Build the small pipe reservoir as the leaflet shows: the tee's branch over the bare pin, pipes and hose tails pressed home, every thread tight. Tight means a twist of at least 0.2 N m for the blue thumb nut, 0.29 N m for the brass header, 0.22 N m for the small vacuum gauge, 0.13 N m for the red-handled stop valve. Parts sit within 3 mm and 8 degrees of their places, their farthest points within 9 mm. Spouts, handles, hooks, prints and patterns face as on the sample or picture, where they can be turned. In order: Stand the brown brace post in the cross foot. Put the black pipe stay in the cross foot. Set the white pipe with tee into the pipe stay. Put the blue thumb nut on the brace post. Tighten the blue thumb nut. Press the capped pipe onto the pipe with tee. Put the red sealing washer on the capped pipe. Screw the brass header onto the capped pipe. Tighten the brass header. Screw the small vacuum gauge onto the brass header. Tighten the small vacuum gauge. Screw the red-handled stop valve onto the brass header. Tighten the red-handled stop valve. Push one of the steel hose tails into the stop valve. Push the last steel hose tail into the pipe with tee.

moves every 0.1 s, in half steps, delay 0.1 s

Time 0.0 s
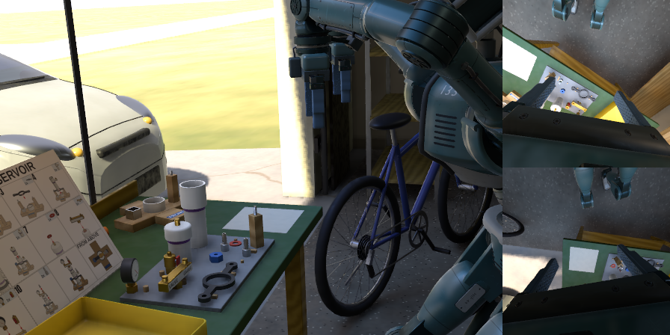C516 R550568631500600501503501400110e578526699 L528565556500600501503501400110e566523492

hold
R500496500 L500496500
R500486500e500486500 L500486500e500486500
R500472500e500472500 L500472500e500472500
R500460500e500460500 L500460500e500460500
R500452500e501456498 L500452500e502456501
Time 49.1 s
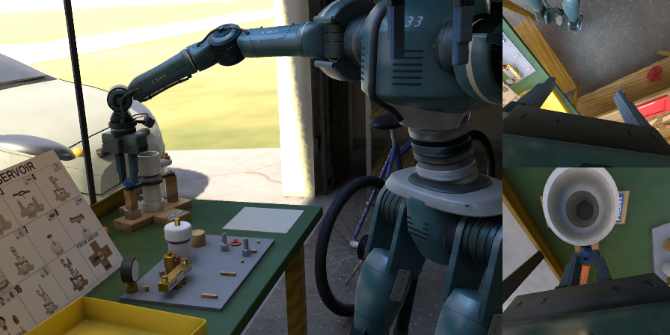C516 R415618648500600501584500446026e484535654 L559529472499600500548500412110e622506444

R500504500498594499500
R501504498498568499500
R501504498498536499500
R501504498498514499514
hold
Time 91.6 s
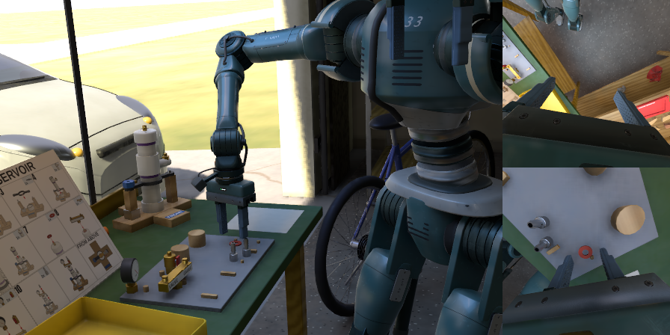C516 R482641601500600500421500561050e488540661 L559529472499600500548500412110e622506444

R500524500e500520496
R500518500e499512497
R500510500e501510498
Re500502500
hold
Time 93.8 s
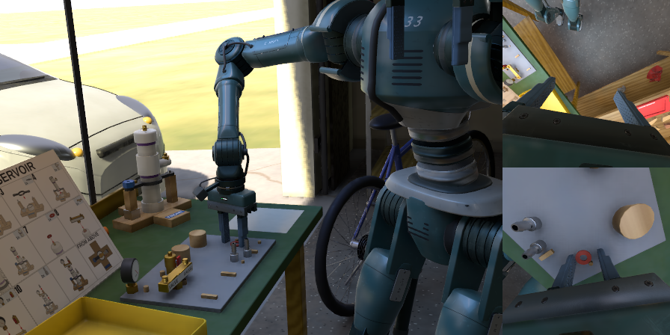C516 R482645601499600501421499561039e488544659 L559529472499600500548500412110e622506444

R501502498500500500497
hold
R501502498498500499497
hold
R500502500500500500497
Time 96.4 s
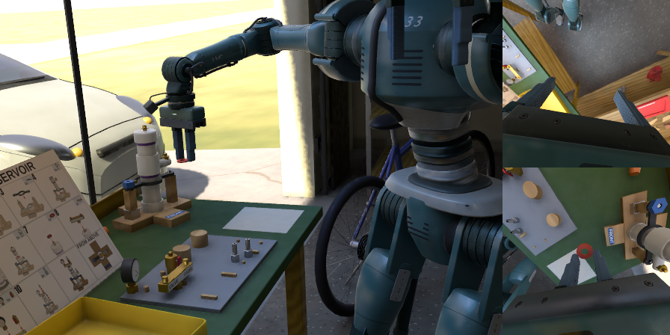C516 R453599634500600500421500562026e509533681 L559529472499600500548500412110e622506444

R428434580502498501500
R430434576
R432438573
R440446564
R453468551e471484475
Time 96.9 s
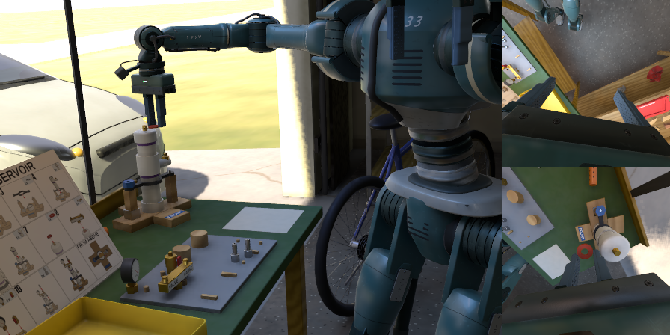C516 R434582654501600500421501561026e505531678 L559529472499600500548500412110e622506444

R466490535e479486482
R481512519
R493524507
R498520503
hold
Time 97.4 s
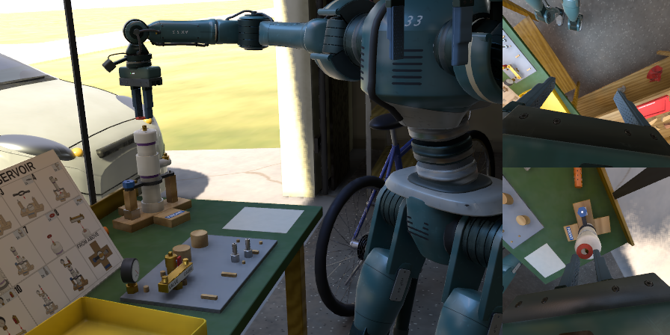C516 R427580662501600500421501561026e500529674 L559529472499600500548500412110e622506444

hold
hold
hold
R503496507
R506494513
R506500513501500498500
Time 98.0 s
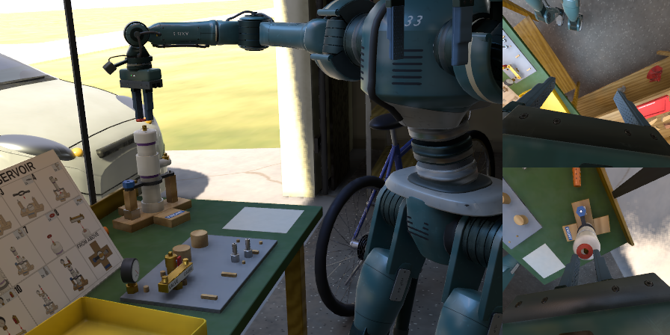C516 R427580663501600500421500561026e500530674 L559529472499600500548500412110e622506444

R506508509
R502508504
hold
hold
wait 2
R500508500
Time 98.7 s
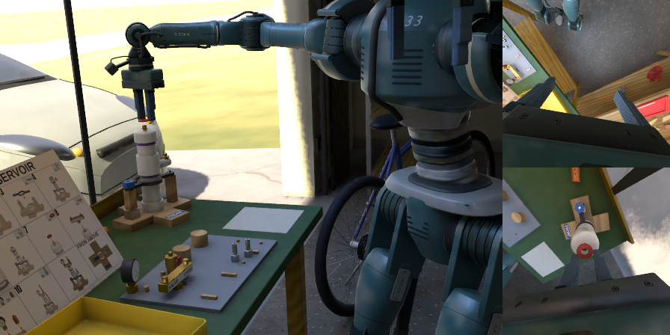C516 R428581665501600501421501561026e501530675 L559529472499600500548500412110e622506444

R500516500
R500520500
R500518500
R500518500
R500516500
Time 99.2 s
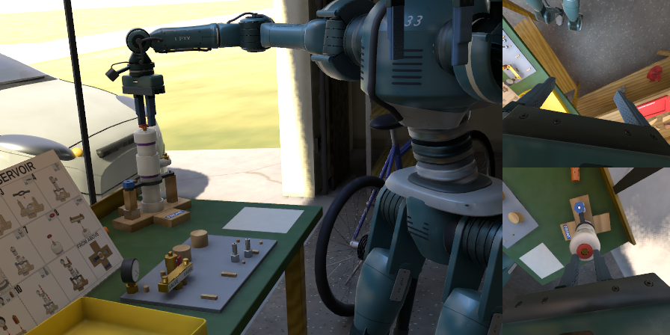C516 R428585665501600501421501561026e501530675 L559529472499600500548500412110e622506444

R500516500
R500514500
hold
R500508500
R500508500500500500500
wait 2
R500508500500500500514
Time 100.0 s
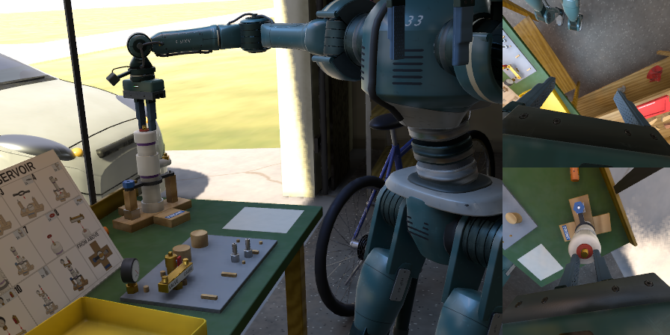C516 R428588665501600501421500561026e501531675 L559529472499600500548500412110e622506444

hold
hold
hold
R501496498
R501474498
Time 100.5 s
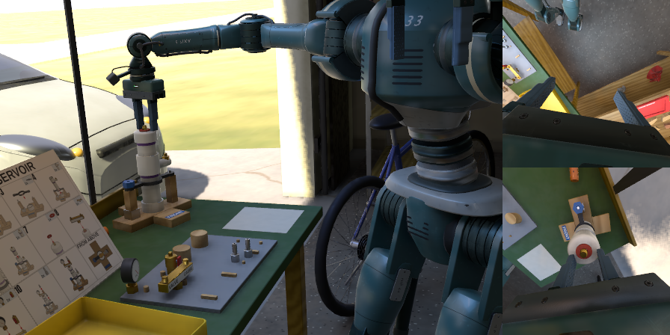C516 R428588665501600501421500561040e501531675 L559529472499600500548500412110e622506444

R502452494
R505444484
R509462463500498500500
R514492433500494500500
R520518409500492500500
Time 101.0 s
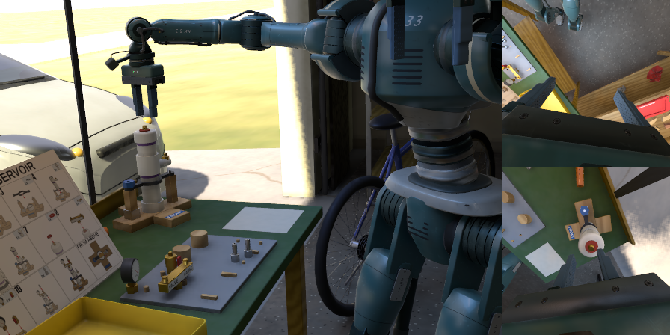C516 R429578659501600501420500560040e502530675 L559529472499600500548500412110e622506444

R524532392500494500500
R525536383498494499500
R527538380498492499500e475494477 Le500502500
R527538380500492500500
R527536380500492500500
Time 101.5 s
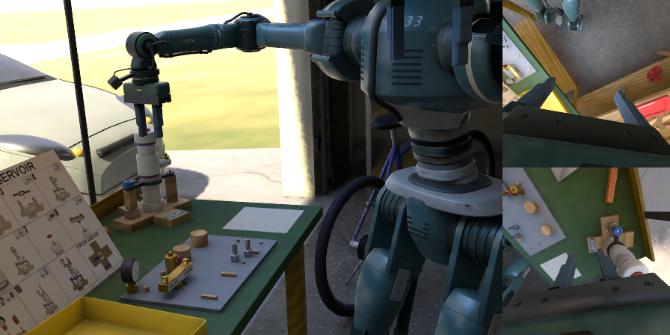C516 R435587630500600501416500555040e498530672 L559529472499600500548500412110e622506444

R528538382498492499500
R526538381498492499500
R526540381498492499503
R526540381497492501500e455500433
R528544382497492501500
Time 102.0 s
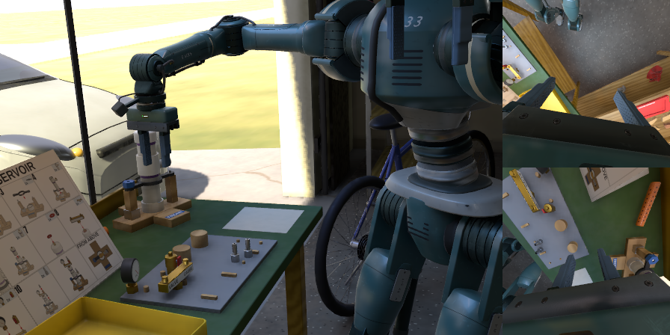C516 R442597598501600501412500548043e487530659 L559529472499600500548500412110e622506444

R525550386500492500500
R524558392500492500500
R524564392498492499500
R523566396497492501500
R523568396499492502500e480530402
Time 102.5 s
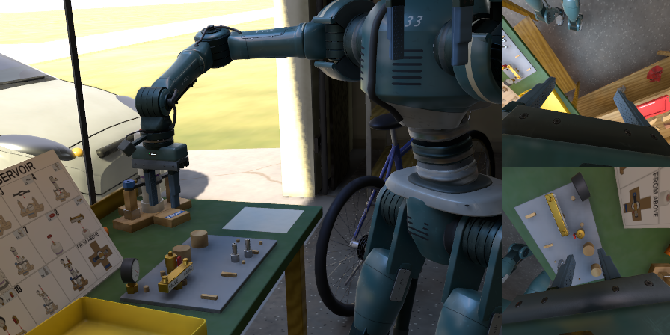C516 R449612569501600501409500542043e477534637 L559529472499600500548500412110e622506444

R519568408499492502500
R515566424500494500500
R511558453
R505546477
R502530494
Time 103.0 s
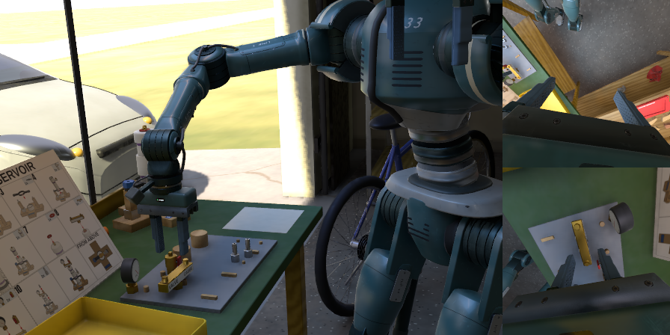C516 R453629549500600501407500537043e474543615 L559529472499600500548500412110e622506444

hold
R499502502
hold
hold
R500500500
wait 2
R502512497
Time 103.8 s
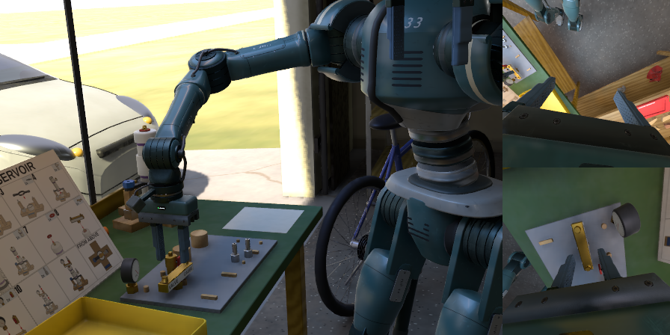C516 R453631549500600501407500537043e474546614 L559529472499600500548500412110e622506444

R504522493500498500500
R504528493
R503528495
R501526498
R501520498
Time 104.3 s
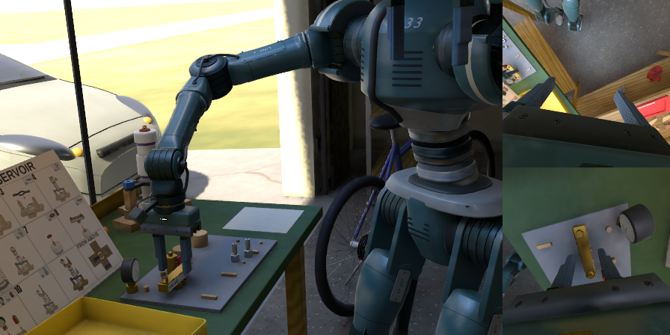C516 R454637548500600501407500536043e475549612 L559529472499600500548500412110e622506444

hold
R500504500
hold
R500500500500500500460
R500500500500500500460
R500500500500500500460
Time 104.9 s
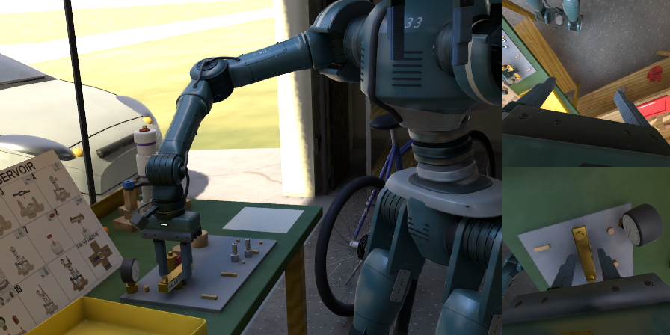C516 R454639548500600501407500536038e475550611 L559529472499600500548500412110e622506444

R500500500500500500467
hold
hold
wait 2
R502478501
R500454504500504500500
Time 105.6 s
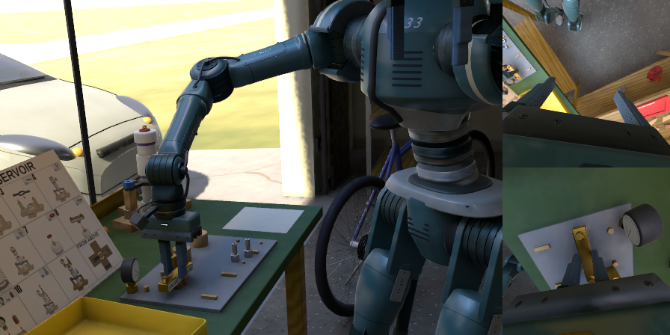C516 R454639548500600501407500536021e475550611 L559529472499600500548500412110e622506444

R493436522500518500500
R489430543500534500500
R484434570500554500500
R479442589500570500500
R475448598501578498500e512468589
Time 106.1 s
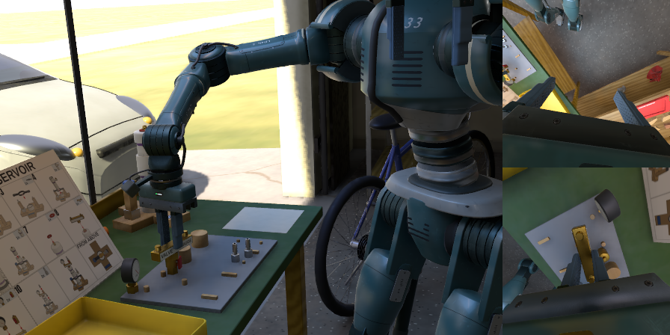C516 R452624556499600500418499557021e474542622 L559529472499600500548500412110e622506444

R474448600501580498500e520468588
R474448600500580500500e525470587
R477448599500580500500e530474583
R477448599501578498500e533480575
R474448597500578500500e537482569
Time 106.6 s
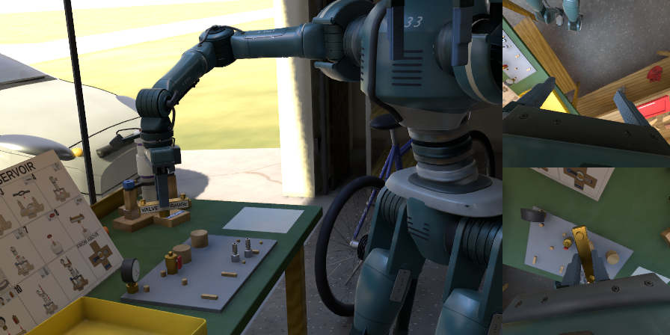C516 R446611583500600500478499597021e480534646 L559529472499600500548500412110e622506444

R475448598500578500500e539482565
R475448598500578500500
R475446598500578500500
R475448598501578498500
R475448598501578498500
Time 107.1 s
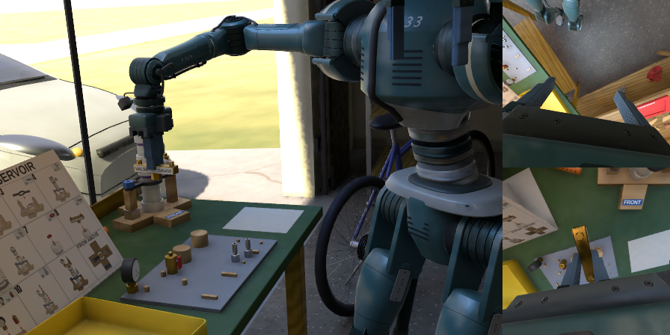C516 R439597609500600500548500588021e490530663 L559529472499600500548500412110e622506444

R474448600500580500500
R475446598500578500500
R475448598500578500500
R475448598500578500500
R475448598501578498500
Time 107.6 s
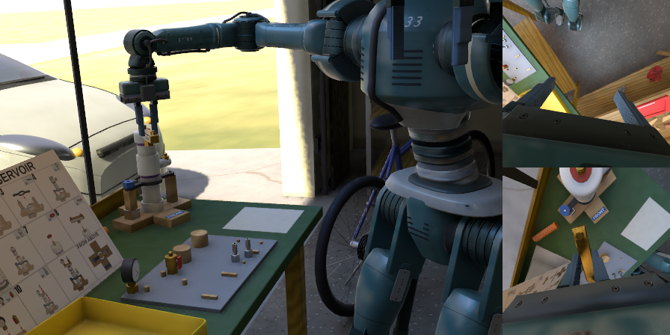C516 R433583635500600500594500534021e498530672 L559529472499600500548500412110e622506444

R476448596501576498500
R479454589502570501500
R483472572502558501500
R487492551500542500500
R490512527500522500500
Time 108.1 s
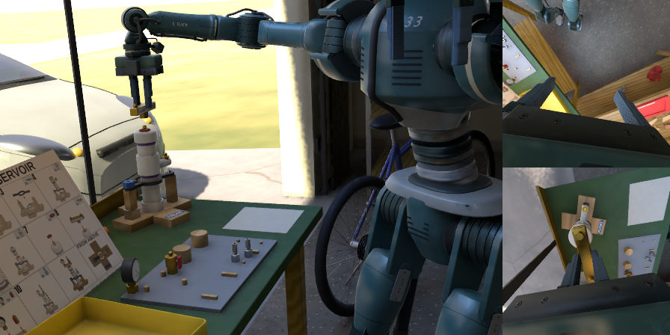C516 R427571659501600500595499469021e499528673 L559529472499600500548500412110e622506444

R495522511502508501500
R501518503
hold
hold
hold
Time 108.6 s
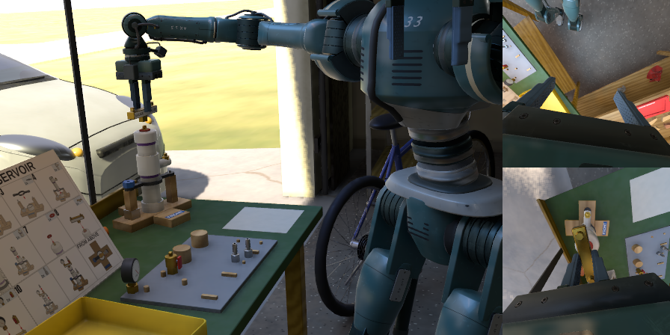C516 R426575663501600501591500459021e499529673 L559529472499600500548500412110e622506444

hold
R501506498
R502516497
R503520499
R500520500
R500518500498500499500
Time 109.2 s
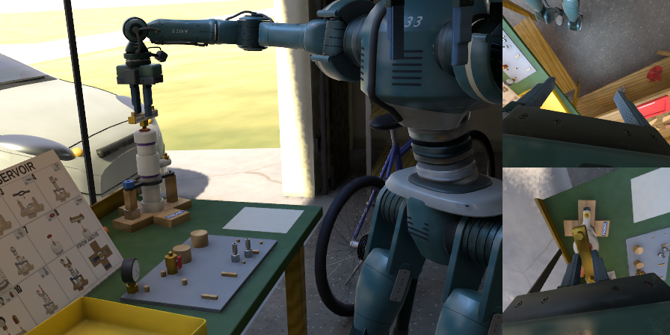C516 R426578663500600501591500459021e500530674 L559529472499600500548500412110e622506444

R500514500
R501512498
R501512498498504499500
R500512500498516499500
R501512498498530499500
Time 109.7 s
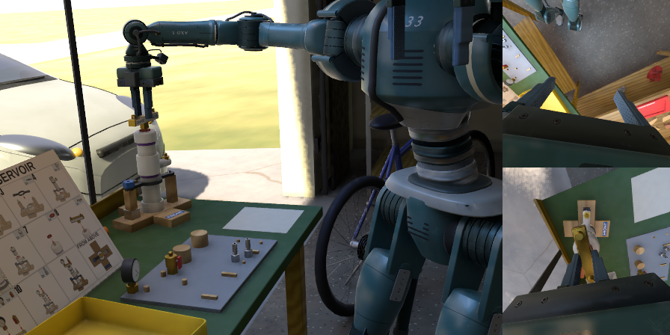C516 R426579663501600501590500457021e500530674 L559529472499600500548500412110e622506444

R501512498498540499500
R500512500498538499500e503496499
R500512500498524499500e502496501
Re502498501
hold
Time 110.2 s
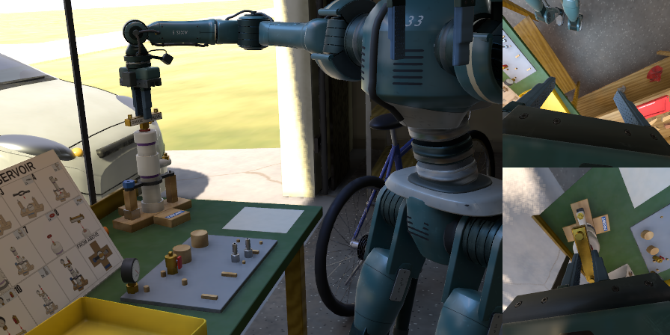C516 R426579663501600501576500435021e500529674 L559529472499600500548500412110e622506444

hold
R500504500
R500498500
R500496500
R499494497
R499492497
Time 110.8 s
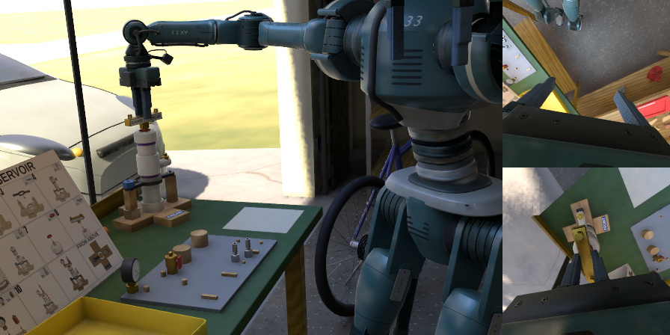C516 R426579663501600501576500435021e500529674 L559529472499600500548500412110e622506444

hold
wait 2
R501498498500522500500
R503502499500546500500
R502502501498556499500
R502502501498552499500
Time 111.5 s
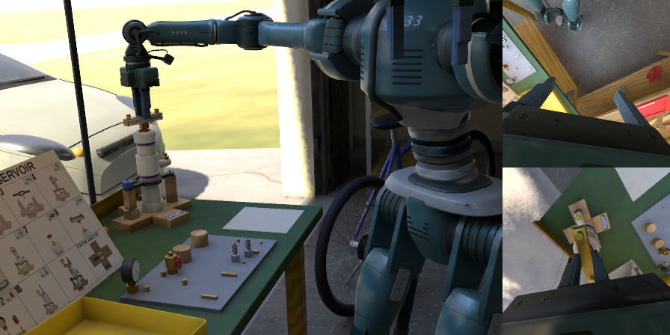C516 R426579662501600501564500423021e500529674 L559529472499600500548500412110e622506444

R502502501500532500500
R502502501500512500510
R502502501498502499508
hold
R500500500
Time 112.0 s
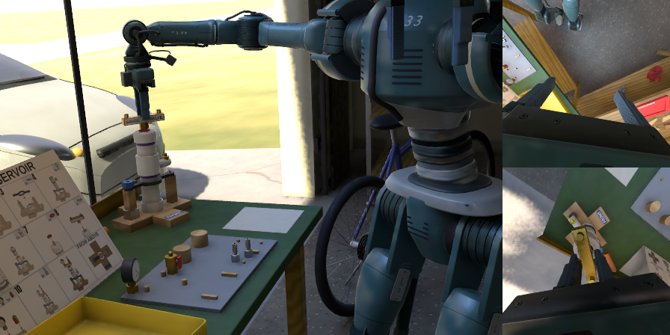C516 R426580663501600501543500410029e500529674 L559529472499600500548500412110e622506444

R500496500
R500476500
R500460500
R502468494
R505486489
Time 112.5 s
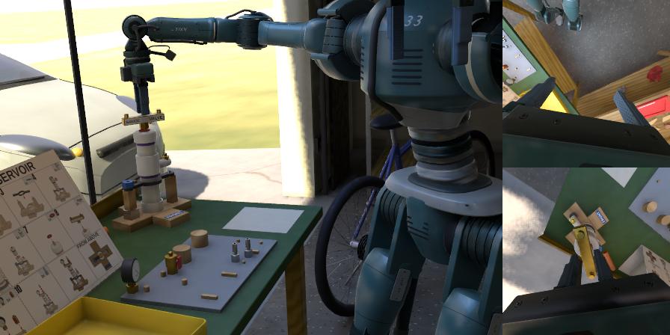C516 R426575663501600500543500410029e499529673 L559529472499600500548500412110e622506444

hold
hold
R500500500e499512502
Re497516501
hold
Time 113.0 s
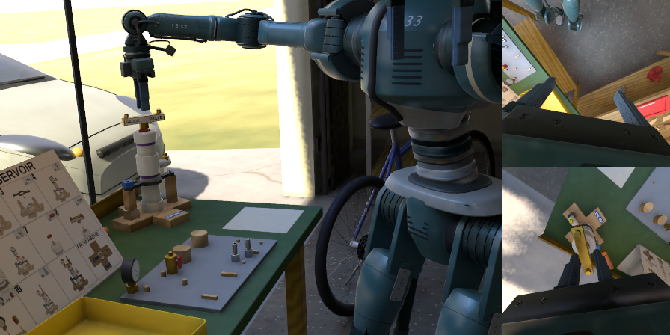C516 R427573661501600500543500410029e499529673 L559529472499600500548500412110e622506444

Re499514502
Re500518500
Re500518500
Re500516500
Re500516500
Re500516500
Re500518500
Re500518500
Re500518500
R504500493500500500471e490570489 Le500500500
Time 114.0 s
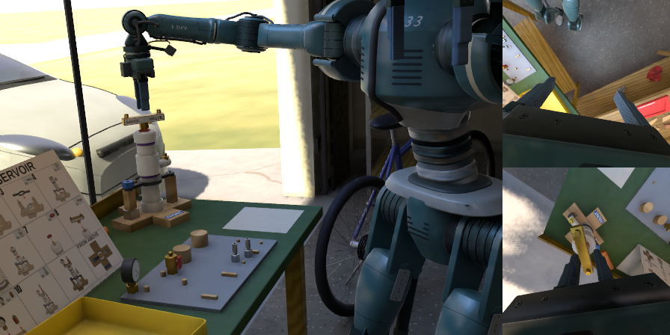C516 R427573661501600500543500410029e499531673 L559529472499600500548500412110e622506444

R516502472e492574490
R525510457e499588490
R529518459e500598486
R525528471e502598482
R517538485
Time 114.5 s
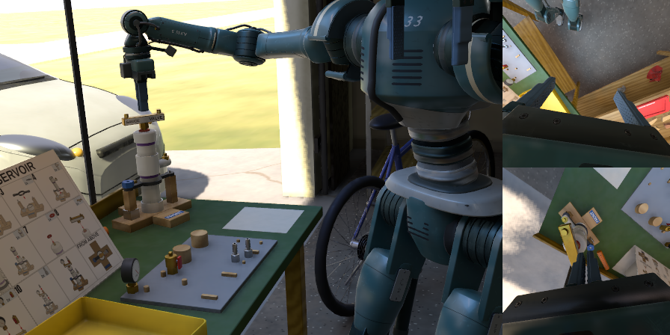C516 R428574654501600501545501411001e497540671 L559529472499600500548500412110e622506444

R507538497
R500520500
hold
R500500500
hold
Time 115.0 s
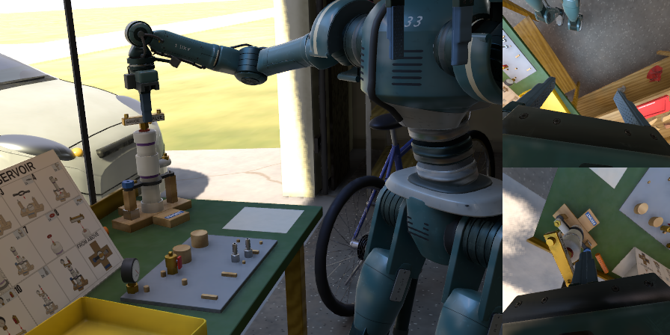C516 R430580652501600501543500410000e498550669 L559529472499600500548500412110e622506444

R496500500500498500500
R482500495500486500500
R465500495500474500500
R450500501499464502500
R444500517501458503500
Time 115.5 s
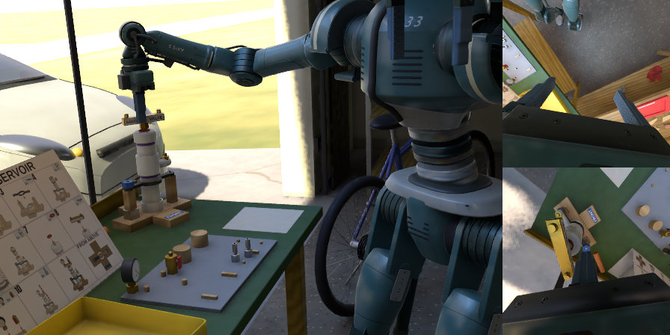C516 R425580652502600500555499416000e495551666 L559529472499600500548500412110e622506444

R444500543502450501500
R452500564502444501500
R480500580502440501500
R513502584502438501500
R549502576502440501500
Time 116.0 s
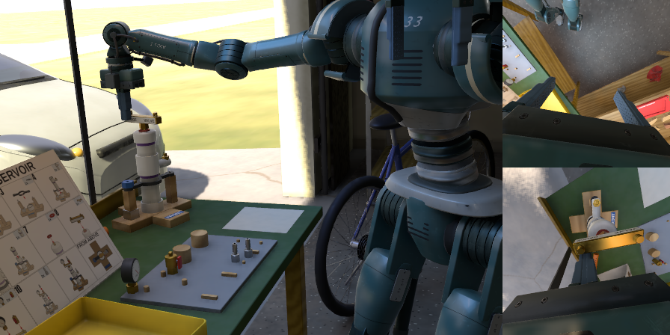C516 R416580665502600500588499452000e487544657 L559529471499600500548500412110e622506444

R569502551501440503500
R582498517502438501500e596464599
R583498477500438500500
R574500443499438497500
R551502421498440496500
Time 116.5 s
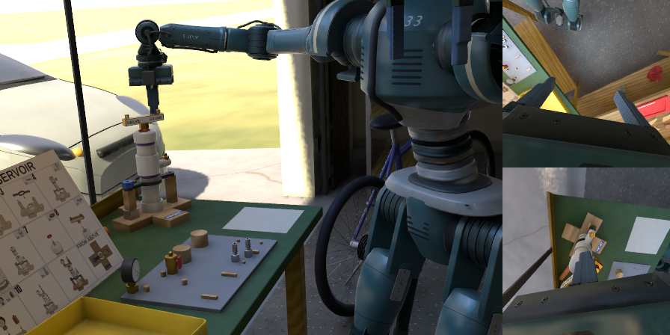C516 R434580672500600502600500506000e506536678 L559529472499600500548500412110e622506444

R513502413497440498500
R477502417498440499500
R445502434500440500500
R424500459500440500500
R414500493500440500500
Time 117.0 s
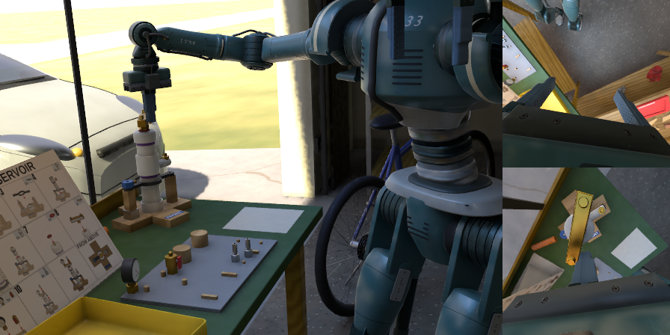C516 R430580652501600501582499557000e502542675 L559529472499600500548500412110e622506444

R418500524500440500500
R438500556502440501500
R462500578502438501500
R496500588502438501500
R528502582501440503500
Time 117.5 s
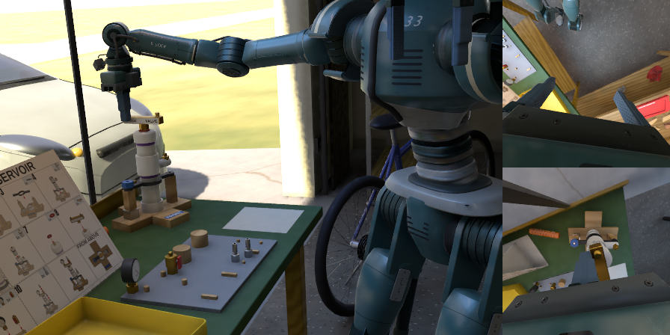C516 R415580663502600500539499592000e487543658 L559529472499600500548500412110e622506444

R559504568501442503500
R578502541502440501500
R585498500500438500500
R580498463498438499500
R562500433499440497500
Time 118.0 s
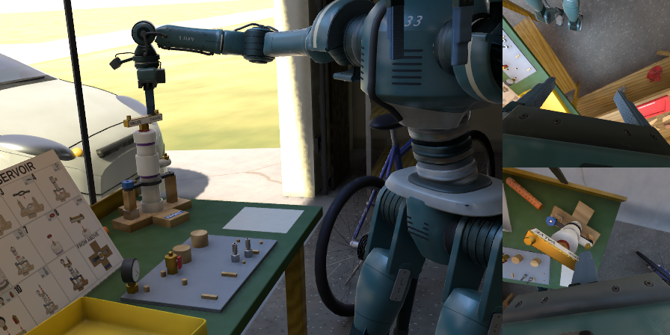C516 R432580673500600501484499599000e503538677 L559529472499600500548500412110e622506444

R534502417499440497500
R498502411498438499500
R462500421498440499500
R435500446498442499500
R418502472499440502500
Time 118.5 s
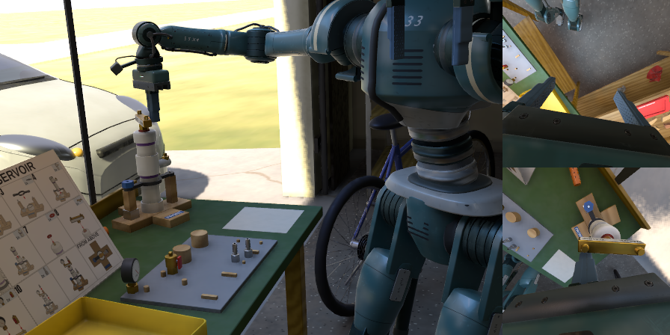C516 R433581653501600501434500576000e504538677 L559529472499600500548500412110e622506444

R416500508501440503500
R423500539502438501500
R447500568502440501500
R474502581502442501500
R504500579502448501500
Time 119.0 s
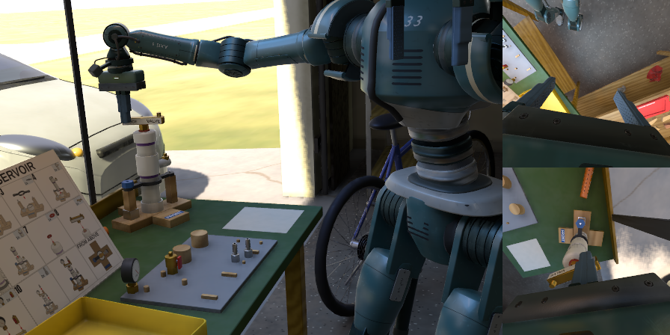C516 R415581661501600500405501530000e488543659 L559529471499600500548500412110e622506444

R523500560502456501500
R530500538502468501500
R523500520500478500500
R513500509
hold
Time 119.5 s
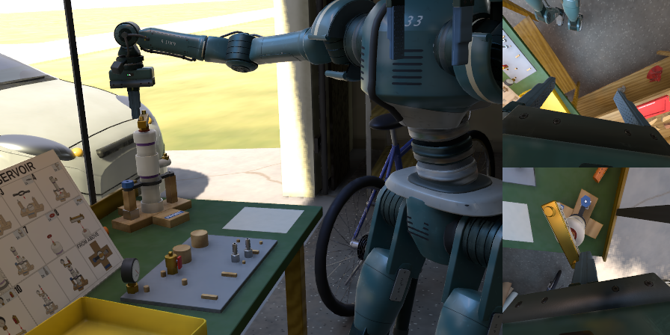C516 R420581672501600500400501499000e493541666 L559529472499600500548500412110e622506444

R500500500500500500500
hold
R498500496
R487492487
R480482475500500500537
R488468471
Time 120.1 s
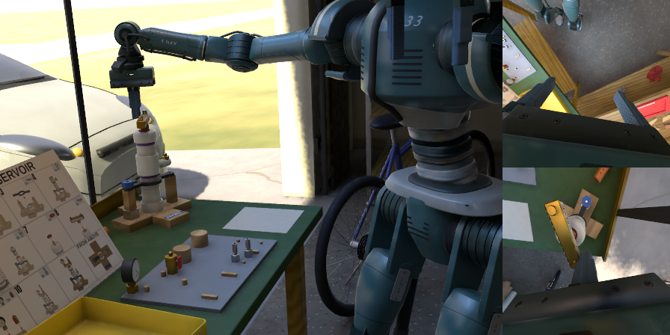C516 R419580671501600500400501498000e492541665 L559529472499600500548500412110e622506444

R507462471
R538474470
R558492473
R544500483
hold
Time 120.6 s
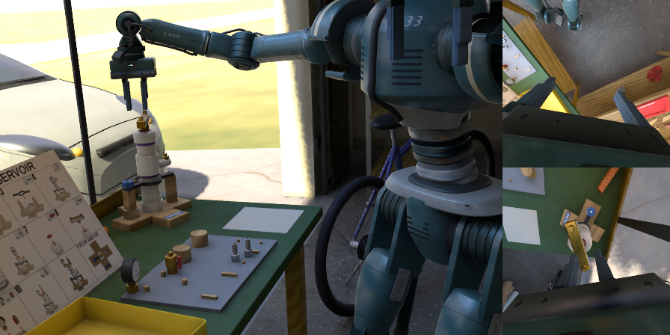C516 R424574663501600501400501498034e496540669 L559529472499600500548500412110e622506444

hold
hold
R502500501
hold
hold
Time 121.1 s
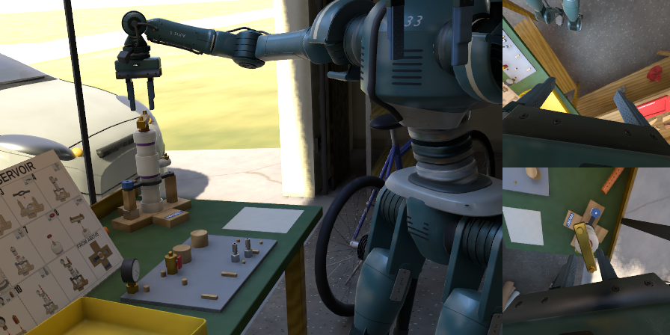C516 R426574662501600501400501498037e497540671 L559529472499600500548500412110e622506444

R500502500
R500512500500496500500
R498522499500494500492
R498528499
R500528500
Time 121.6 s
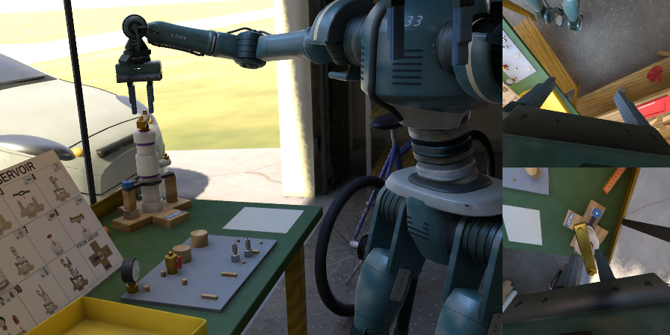C516 R426577662501600501400501496029e498540671 L559529472499600500548500412110e622506444

R500520500
R500510500
R498504499
R500502500500500500471
hold
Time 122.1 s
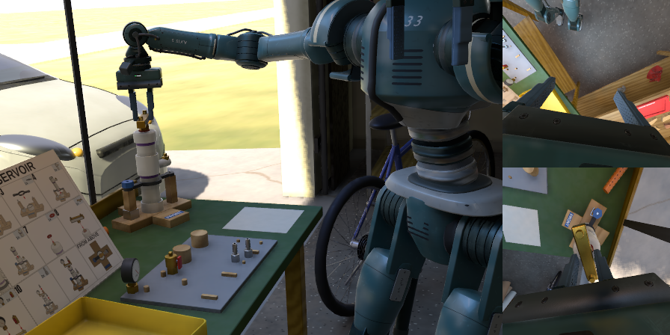C516 R426581662501600501400501496029e499541672 L559529472499600500548500412110e622506444

hold
hold
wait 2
R501510498
R500518500500504500500
R500522500500524500500
